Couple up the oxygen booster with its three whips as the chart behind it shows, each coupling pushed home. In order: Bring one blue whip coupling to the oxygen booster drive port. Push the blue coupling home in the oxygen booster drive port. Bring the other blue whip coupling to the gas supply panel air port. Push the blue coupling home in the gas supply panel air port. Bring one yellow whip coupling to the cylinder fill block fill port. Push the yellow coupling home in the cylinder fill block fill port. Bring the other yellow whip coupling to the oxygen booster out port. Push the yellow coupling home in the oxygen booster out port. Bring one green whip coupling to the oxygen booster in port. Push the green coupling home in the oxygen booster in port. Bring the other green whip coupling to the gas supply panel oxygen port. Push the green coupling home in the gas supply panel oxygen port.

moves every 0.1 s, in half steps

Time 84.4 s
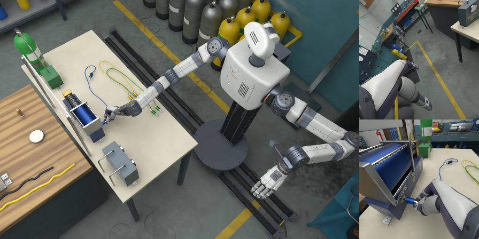C562 R411880436452577458434500575000t515537625i516555626m506544571r490540563l479539557e503852501 L608815332500600500575500567096t515512623i521394624m504394625r487393622l472396602e704787370

R491500487m500500497l501500498
R485502481m500500497r500500497l500500498
R480500476m500500497l500500498
R477500473
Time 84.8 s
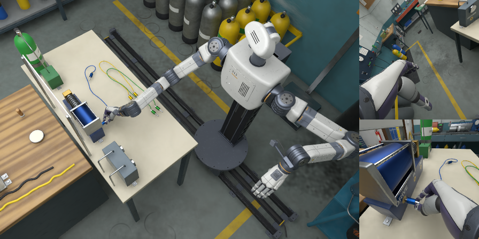C562 R410880435452578459435500576000t512537625i516556627m506544567r490540560l479540554e503851498 L609814332500600500575500567096t515512623i521394624m504394625r487393622l472396602e704787370

R473502470498498501500m500500497r500501498l500501498
hold
hold
R493500490m500501498r500501498l500501499e495496505
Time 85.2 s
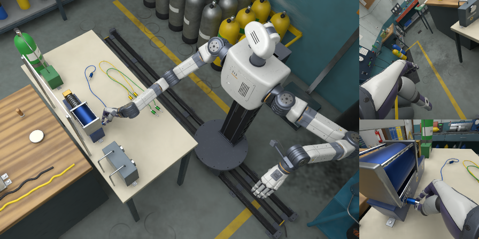C562 R408880433452578459435500576000t512537625i516555626m506544564r490541558l479540552e502850496 L609815332500600500575500567096t515512623i521394624m504394625r487393622l472396602e704787370

R499500498
R500502500
R502500501r499502499l500501499
hold
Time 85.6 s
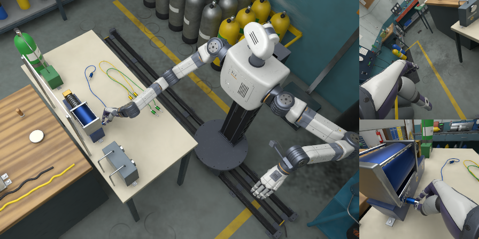C562 R408880433452577458434500575000t514537625i516555626m506545563r490542556l478541551e502851498 L608815332500600500574500567096t515512623i521394624m504394625r487393622l472396602e704787370

R500500500t503521492i504477491
Rt502515495i503484494
Rt502513496i503486495
Ri502486495
Rt501509497i501491497m500499503r500499502l500499501
Rt500501499i499500499m500499506r500499504l501498505
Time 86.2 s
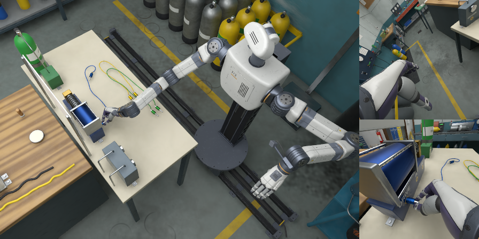C562 R408880433452577458434500575000t515537625i517556627m506545563r490543556l478542551e502851498 L608815332500600500575500567096t515512623i521394624m504394625r487393622l472396602e704787370

Rt501495499i499506499m500500507r501497507l501497506
Rt501494499i499507498m500500505r500498508l501498507
Ri499507499
Rt500497500i499504500m500500502l500500502
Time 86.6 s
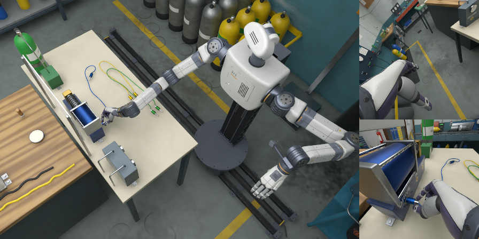C562 R408880433452577458434500575007t515531624i516562625m506544570r490540565l479539558e502851498 L608815332500600500575500567096t515512623i521394624m504394625r487393622l472396602e704787370

Rt500499500m500500502l500500501
Rt500495500i500505500m500500502r500500501
R502496501m500500502
R503492503i500504500m500500502
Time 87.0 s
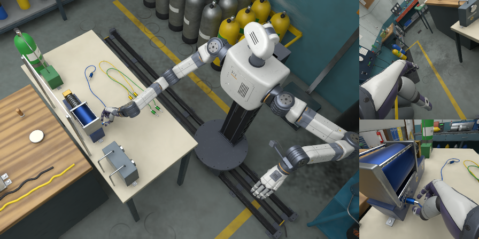C562 R408880434452577458434500575014t515526624i515567625m506544573r490540566l478539559e502851499 L608815332500600500575500567096t515512623i521394624m504394625r487393622l472396602e704787370

R505482505500496500500
R508470509500490500500m500499501
R511462513500486500500
R513460514500484500500
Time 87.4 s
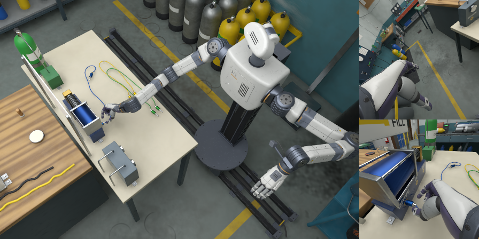C562 R411873436455577454428500570015t515526624i515568625m506543574r490540566l478539559e501851504 L608815332500600500575500567096t515512623i521394624m504394625r487393622l472396602e704787370

R509468511500484500500
R507480506500488500500
R504490501500494500500
hold
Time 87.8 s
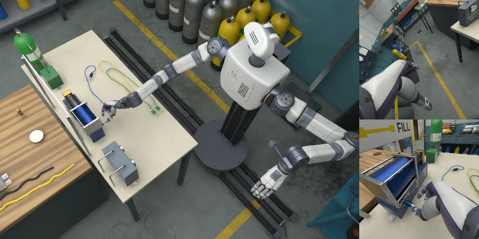C562 R412869437459577451424500564015t515526624i515568625m506543574r490540566l478539559e501850509 L608815332500600500575500567096t515512623i521394624m504394625r487393622l472396602e704787370

hold
hold
B500498500
B500493500
B499486500
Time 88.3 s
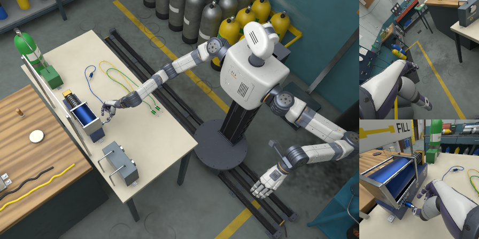C562 R411869437459577451424500564015t515526624i515568625m506543574r490540566l478539559e500850510 L608815332500600500575500567096t515512623i521394624m504394625r487393622l472396602e703787371

R497502503 B499478500
B500471500
B500465500
B500458500
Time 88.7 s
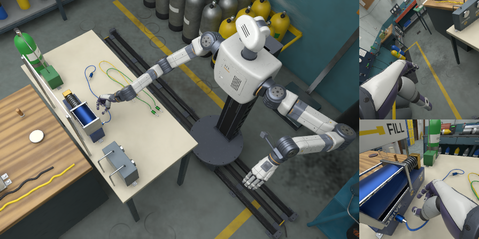C562 R402869448459577451424500565015t515526624i515568625m506543574r490540566l478539559e492850519 L598815343500600500575500567096t515512623i521394624m504394625r487393622l472396602e695787380

B500453500
B500447500
B499443500
B499439500
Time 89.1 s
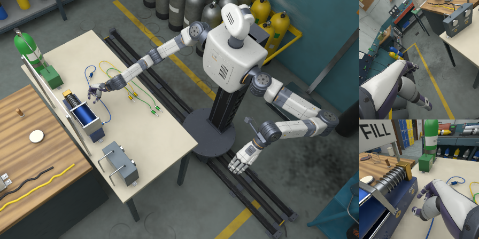C562 R386869467459577451424500564015t515526624i515568625m506543574r490540566l478539559e477850536 L582815361500600500575500567096t515512623i521394624m504394625r487393622l472396602e680787397

B500436500
B500433500
B499431500
B499429499
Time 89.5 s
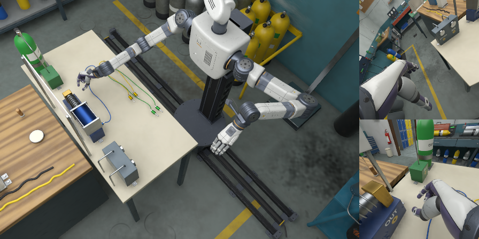C562 R366869489459577451424500564015t515526624i515568625m506543574r490540566l478539559e458850559 L562815384500600500575500567096t515512623i521394624m504394625r487393622l472396602e661787419

B500429499
B500431500
B500432500
B499434500
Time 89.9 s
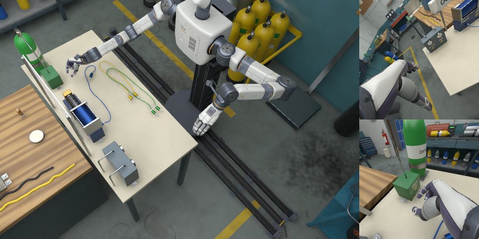C562 R345869513459577451424500565015t515526624i515568625m506543574r490540566l478539559e437850582 L541815407500600500575500567096t515512623i521394624m504394625r487393622l472396602e640787442

B499435500
B500440500
B500445500
B500449500
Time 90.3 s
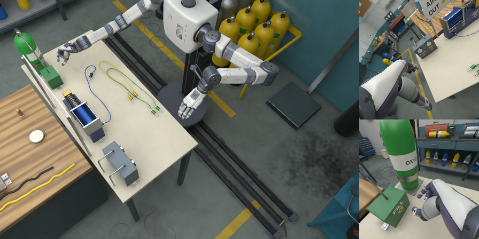C562 R328869533459577451424500565015t515526624i515568625m506543574r490540566l478539559e419850602 L524815427500600500575500567096t515512623i521394624m504394625r487393622l472396602e622787463

B500454500
B500460500
B499466500
B499473500
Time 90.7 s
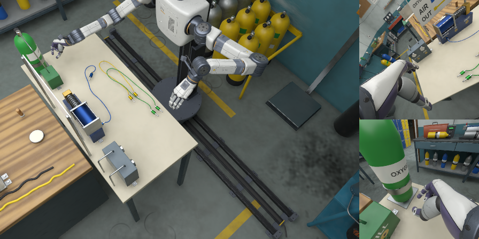C562 R317869545459577451424500565015t515526624i515568625m506543574r490540566l478539559e407850616 L513815440500600500575500567096t515512623i521394624m504394625r487393622l472396602e610787476

B500480500
B500487500
hold
hold
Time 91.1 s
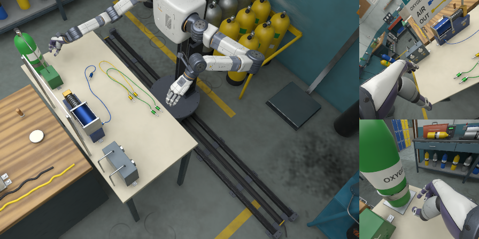C562 R314869549459577451424500565015t515526624i515568625m506543574r490540566l478539559e403850621 L510815443500600500575500567096t515512623i521394624m504394625r487393622l472396602e606787481

hold
hold
hold
hold
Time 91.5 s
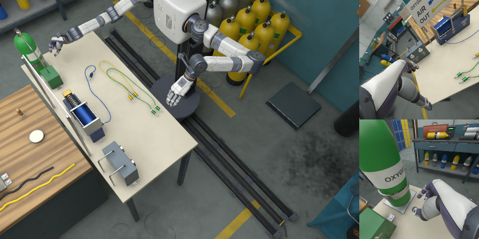C562 R314869548459577451424500565015t515526624i515568625m506543574r490540566l478539559e403850620 L510815443500600500575500567096t515512623i521394624m504394625r487393622l472396602e606787481

R502500499500496500500
R507498496502490501500
R512498495502482499500
R515500492502476499500
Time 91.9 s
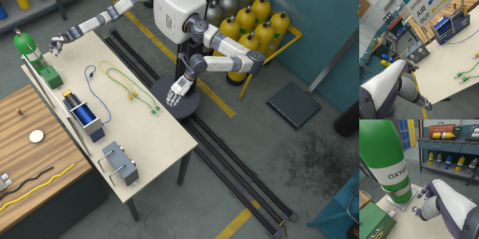C562 R316869547464578448418500557015t515526624i515568625m506543574r490540566l478539559e403850623 L510815443500600500575500567096t515512623i521394624m504394625r487393622l472396602e606787481

R520500489504470499500
R522498488507466498500
R524496488505464497500
R524498488505462497500
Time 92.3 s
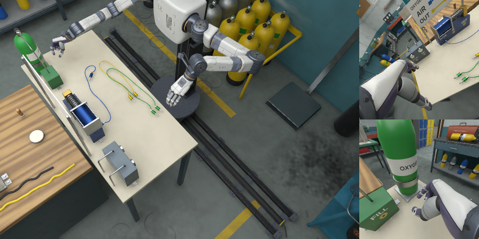C562 R322869545479580444406499534015t515526624i515568625m506543574r490540566l478539559e403849629 L510815443500600500575500567096t515512623i521394624m504394625r487393622l472396602e606787481

R525498486505462497500
R523498486505462497500e486476527
R523496486505462497500
R523496486504462499500
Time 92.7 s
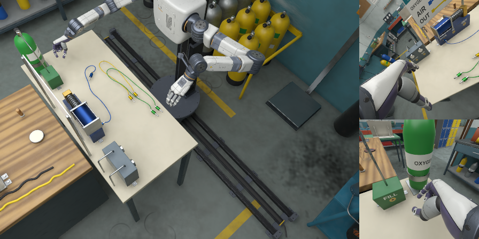C562 R328868541496583444400499506015t515526624i515568625m506543574r490540566l478539559e400844635 L510815443500600500575500567096t515512623i521394624m504394625r487393622l472396602e606787481

R523498484506462500500
R523498486506464500500
R523496486504464501500
R525498486504462501500
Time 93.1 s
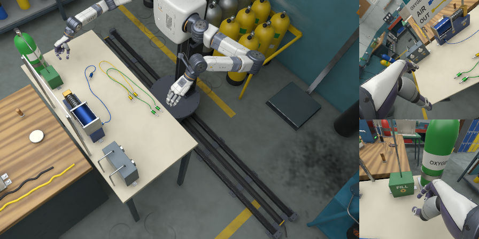C562 R333868538511585449403499478015t515526624i515568625m506543574r490540566l478539559e398840638 L510815443500600500575500567096t515512623i521394624m504394625r487393622l472396602e606787481

R525498484506464502500
R523496484505464504500
R523498484506462502500
R523498484506462502500
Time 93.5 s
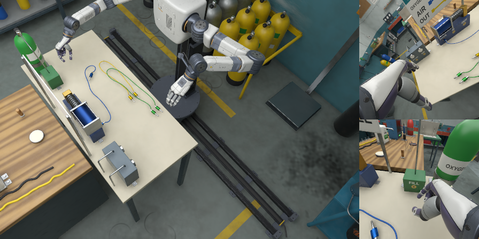C562 R339868535523588458413499451015t515526624i515568625m506543574r490540566l478539559e395837637 L510815443500600500575500567096t515512623i521394624m504394625r487393622l472396602e606787481

R526498482505462504500
R526498482503462503500
R525498484504464501500
R525498484505464504500
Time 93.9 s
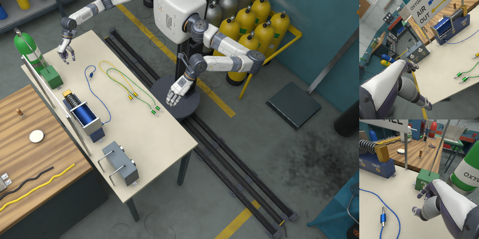C562 R345867532531590469430500429015t515526624i515568625m506543574r490540566l478539559e393836633 L510815443500600500575500567096t515512623i521394624m504394625r487393622l472396602e606787481

R525498484505464505500
R525498484503462505500
R523498484503462505500
R523498484503464505500
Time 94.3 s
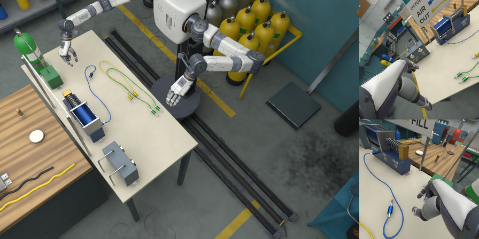C562 R351867529535592480453499412015t515526624i515568625m506543574r490540566l478539559e392835627 L510815443500600500575500567096t515512623i521394624m504394625r487393622l472396602e606787481

R525498484503464505500
R525498484503464505500
R525498484501462504500
R525498486501462504500
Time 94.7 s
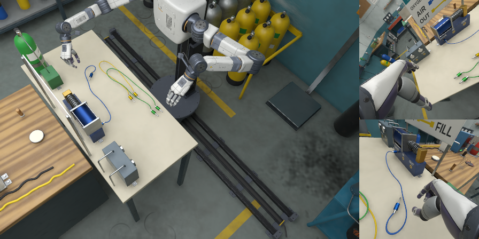C562 R356867526535593491479499402015t515526624i515568625m506543574r490540566l478539559e391833620 L510815443500600500575500567096t515512623i521394624m504394625r487393622l472396602e606787481

R523498486502462507500
R521498485502464507500
R515500490500464506500
R513500491498464506500
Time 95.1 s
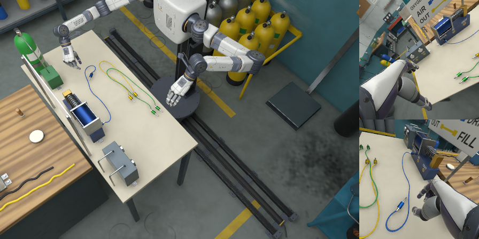C562 R360867524531595501507499400015t515526624i515568625m506543574r490540566l478539559e390831612 L510815443500600500575500567096t515512623i521394624m504394625r487393622l472396602e606787481

R510498494498464506500
R507498496498462506500
R505498495498462506500
R505500497498464506500
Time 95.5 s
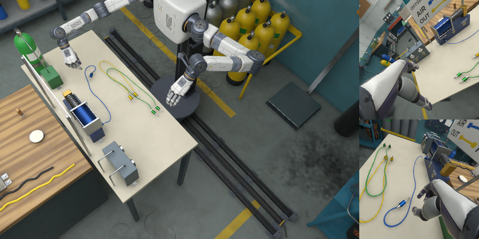C562 R362866523525596508535499406015t515526624i515568625m506543574r490540566l478539559e389828604 L510815443500600500575500567096t515512623i521394624m504394625r487393622l472396602e606787481

R505500497498464506500
R505500497498464506500
R507502496498464506500
R510504494498464506500
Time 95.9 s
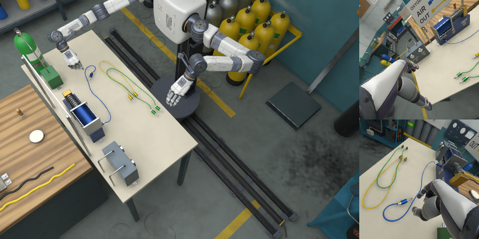C562 R363867522518598512559499419015t515526624i515568625m506543574r490540566l478539559e390824595 L510815443500600500575500567096t515512623i521394624m504394625r487393622l472396602e606787481

R515508492496464505500
R522516490497464503500
R525520486497468503500
R525522486497474503500
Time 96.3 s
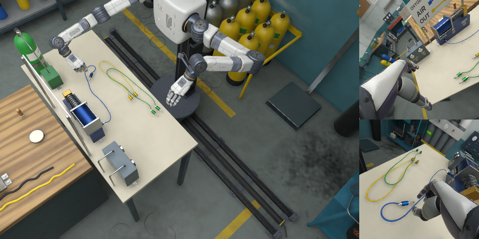C562 R367870520512598514578499437015t515526624i515568625m506543574r490540566l478539559e392822587 L510815443500600500575500567096t515512623i521394624m504394625r487393622l472396602e606787481

R519518491499482502500
R514512494499488502500
R507506498
R502504499
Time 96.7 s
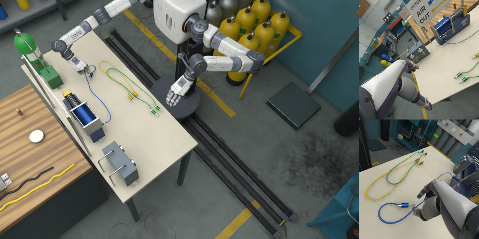C562 R370872519510599514582500443015t515526624i515568625m506543574r490540566l478539559e393823585 L510815443500600500575500567096t515512623i521394624m504394625r487393622l472396602e606787481

hold
hold
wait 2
R500500500501504498500
R499500502501508498500
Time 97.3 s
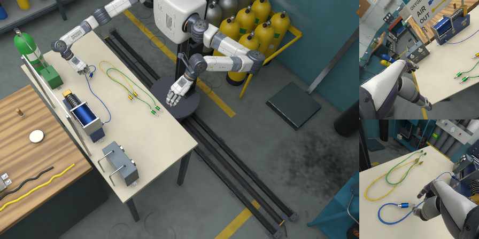C562 R370873519511598514581500442015t515526624i515568625m506543574r490540566l478539559e393823585 L510815443500600500575500567096t515512623i521394624m504394625r487393622l472396602e606787481

R499500502503516497500
R498500501503524497500e492508527
R498500501504532495500
R499500502504536495500
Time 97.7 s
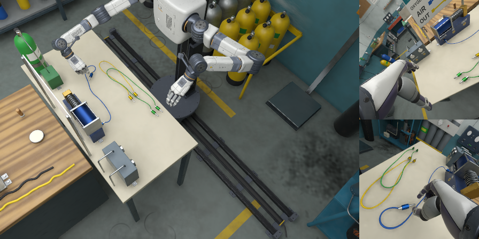C562 R370873519517598514568499427015t515526624i515568625m506543574r490540566l478539559e392825590 L510815443500600500575500567096t515512623i521394624m504394625r487393622l472396602e606787481

R499500502504536495500
R497500503504538493500
R497500503504538493500
R499500504504536495500
